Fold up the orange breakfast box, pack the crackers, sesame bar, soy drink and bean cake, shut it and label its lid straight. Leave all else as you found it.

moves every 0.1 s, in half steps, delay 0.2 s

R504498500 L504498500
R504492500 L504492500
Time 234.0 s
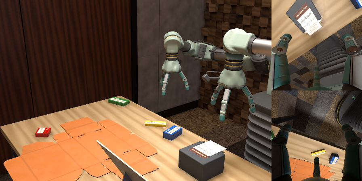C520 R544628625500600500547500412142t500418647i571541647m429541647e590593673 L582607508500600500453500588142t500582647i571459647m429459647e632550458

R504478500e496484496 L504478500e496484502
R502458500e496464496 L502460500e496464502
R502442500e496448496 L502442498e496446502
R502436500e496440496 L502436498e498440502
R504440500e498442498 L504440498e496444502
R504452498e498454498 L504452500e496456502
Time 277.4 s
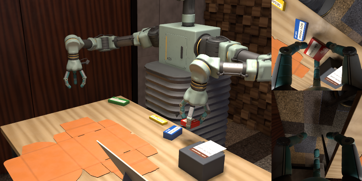C520 R414640679500600500520500402062t500461646i533520647m466519647e453593736 L555634540489598514599509514061t500538647i532481646m466481646e631575522

L512582501500502500500
L509574501
L506558502
L503544500
L502526501
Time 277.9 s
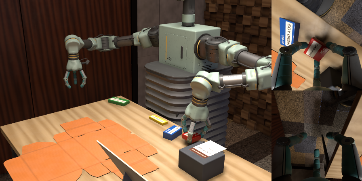C520 R414640679500600500520500402062t500461646i533520647m466519647e453593736 L557650540490598514599508512061t500538647i532482646m466481646e632578523

hold
L502502501499500502500
hold
hold
hold
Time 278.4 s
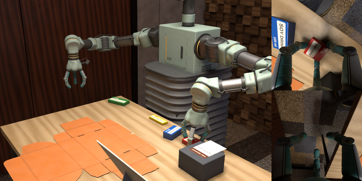C520 R414640679500600500520500402062t500461646i533520647m466519647e453593736 L557655540490599514599509512061t500538647i532482646m466481646e631580522

Lt500492498i495504499m509507498
Lt500497500i498501500m503502500
Lt500501500i501500500m499500500
Lt500502500i502499500m498499500
Lt500503500i503498500m497499500
Lt500504500i504498500m497498500
hold
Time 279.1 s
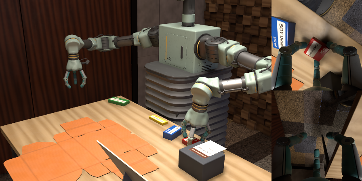C520 R414640679500600500520500402062t500461646i533520647m466519647e453593736 L558655540490598514599509512064t500540647i534481647m464480647e631580522

Lm499499500
Li502499500
Li501499500
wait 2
L502470501
L502440501
L502414501
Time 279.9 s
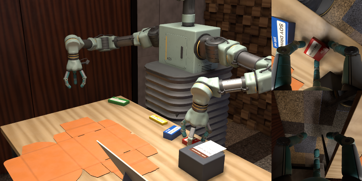C520 R414640679500600500520500402062t500461646i533520647m466519647e453593736 L558655540490598514599509512072t500544647i538478647m462478647e631580522

L502410501
L502432501
L502460501
hold
hold
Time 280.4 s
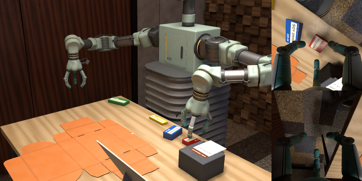C520 R414640679500600500520500402062t500461646i533520647m466519647e453593736 L558642540489599513599509512072t500544647i538478647m462478647e633577523

hold
hold
Lt500496501i499500501m501501501
Lt500477503i494502503m505503504
Lt500455500i485506508m514509508
Lt500439490i479508508m519512507
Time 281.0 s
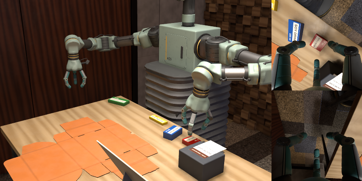C520 R414640679500600500520500402062t500461646i533520647m466519647e453593736 L558640540489598514599509512070t500542648i537478647m462478647e634577523

Lt500445481i479508505m519512504
Lt500467484i485506501
Li491504499
Lt500498499i495503498m504502499
Lt500503502i493506492m510505491
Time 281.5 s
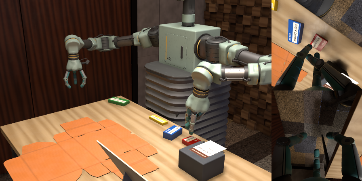C520 R414640679500600500520500402062t500461646i533520647m466519647e453593736 L558640540490598514599509512031t500473636i517486656m481490656e633577523

Lt500517509i498505476m505502476
Lt500526512i502503461m501500461
Li509498462m492495463
Lt500517508i507495474m493494475
Lt500510505i501496489m498496486
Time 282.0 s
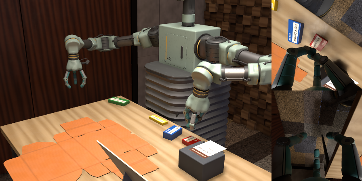C520 R414640679500600500520500402062t500461646i533520647m466519647e453593736 L558640540490598514599509512014t500480637i512495629m488496629e634577523

Lt500507503i503498497m497498495
Lt500505502i501499498
Rt500504501i499500501m501499501
Rt500519503i500501504m505497504 Lm500499500
Rt500540500i487496507m510494507
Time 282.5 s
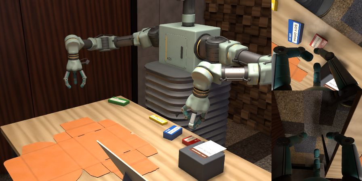C520 R414640679500600500520500402061t500461646i533520647m466519647e453593736 L558640540490598514599509512010t500499647i516491609m483491608e634577523

Rt500556490i481493507m515491507
Rt500553482i482493504m515491504
Rt500532485i489495501m510494502
Ri495498500
Rt500502498i498499499m503498499
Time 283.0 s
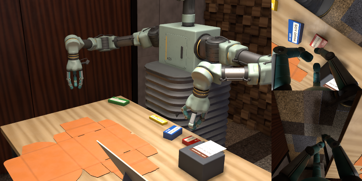C520 R414640679500600500520500402031t500523638i518515655m479511655e453593736 L558640540490598514599509512010t500500647i516490608m484490608e634577523

Rt500496502i491493491m508496491
Rt500483510i495494477m505497476
Rt500474513i501497461m499501460
Rt500479510i507501465m494504465
Rt500483508i506504474
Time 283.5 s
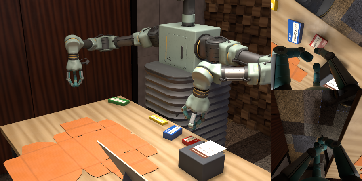C520 R414640679500600500520500402010t500521638i507506641m491504640e453593736 L558640540490598514599509512010t500500647i516490608m484490608e634577523

Rt500491504i501503489m498503488
Rt500494502i503502497m498502495
Ri502501497
R508500486500488500500 L486498492498514503500
R522502459501468498500 L460502473490542510500
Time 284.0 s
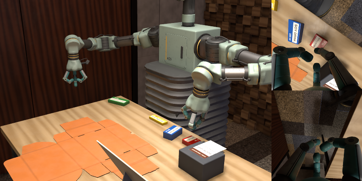C520 R414640679500600500520500402010t500503646i516509611m484509609e453593736 L558640540490598514599509512010t500500647i516490608m484490608e634577523

R535504432502448497500 L433504456484566515500
R543506415504434495500 L417508444480582517500
R546506407504430495500 L410508439477588518500e421508472
R546506407502428494500 L409508438475592517500
R546508407502428494500 L410506439473592517500
